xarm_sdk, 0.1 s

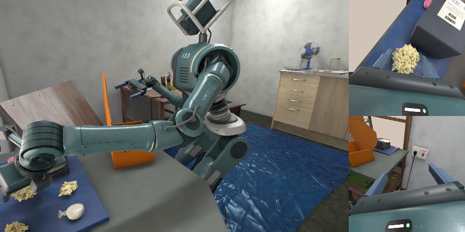R 401 -187 145, 73 66 -16, 67 -65 37, 110. L 605 462 50, 49 -47 -74, -70 -72 0, 74. Base. Camera 339 921 358, -18 -93 -31, -98 19 1
right.set_servo_cartesian([400.6, -187.1, 144.8, 114.0, -66.3, 109.9])
right.set_gripper_position(850)
left.set_servo_cartesian([605.1, 462.1, 50.3, -179.9, -42.7, -44.3])
left.set_gripper_position(574)
base.move(0.0, 0.0, 0.0)

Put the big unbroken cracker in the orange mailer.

right.set_servo_cartesian([400.5, -187.1, 144.9, 113.9, -66.3, 110.0])
left.set_servo_cartesian([585.1, 469.1, 83.3, -179.3, -42.4, -45.2])
left.set_gripper_position(572)
base.move(-0.2, -0.1, 0.0)
